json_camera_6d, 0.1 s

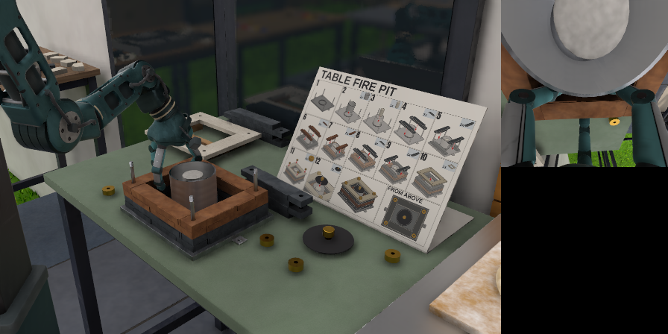R -188 21 1200, -9 88 46, -97 2 -24, 64, tips 0 -40 152, 35 20 152, -34 20 152. Base. Camera 603, -2 -90 -44
{"arm": {"position": [-0.188, 0.021, 1.200], "rotation": [0.225, 0.466, -0.856, -0.970, 0.023, -0.243], "gripper": 0.064, "thumb": [0.000, -0.040, 0.152], "index": [0.035, 0.020, 0.152], "middle": [-0.034, 0.020, 0.152]}, "base": [0.000, 0.000, 0.000]}

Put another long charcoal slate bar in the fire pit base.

{"arm": {"position": [-0.188, 0.015, 1.197], "rotation": [0.225, 0.465, -0.856, -0.970, 0.023, -0.243], "gripper": 0.063, "thumb": [0.000, -0.040, 0.152], "index": [0.035, 0.020, 0.152], "middle": [-0.034, 0.020, 0.152]}, "base": [0.000, 0.000, 0.000]}
